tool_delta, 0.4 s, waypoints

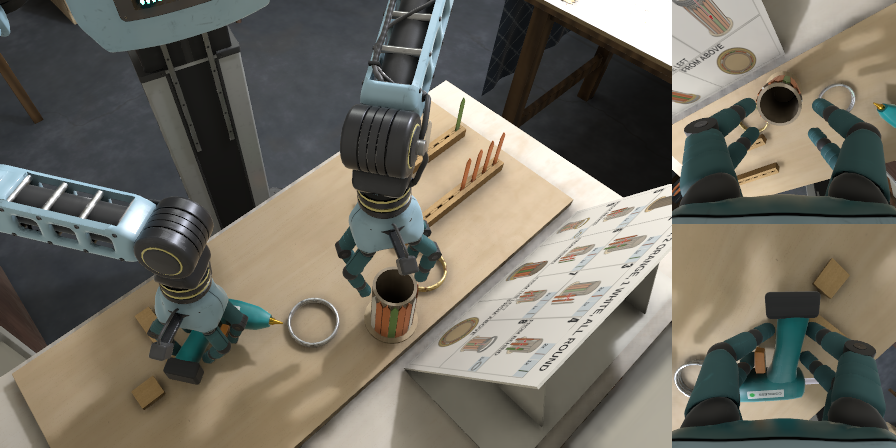R -207 702 295, -9 99 -12, -97 -6 22, 30, tips 18 -17 131, 19 29 131, -19 26 131, -19 -38 131. L 50 619 356, 8 99 -10, -97 5 -24, 58, tips 19 37 131, 19 -37 131, -19 -37 131, -19 37 131. Base. Camera 777, -2 82 57, 100 3 0

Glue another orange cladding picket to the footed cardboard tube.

R501501499500500500484t500505499i501494499m502492498r501506499 L459542491514533512476t500487499i500516499m500516499r500484499 B500500500
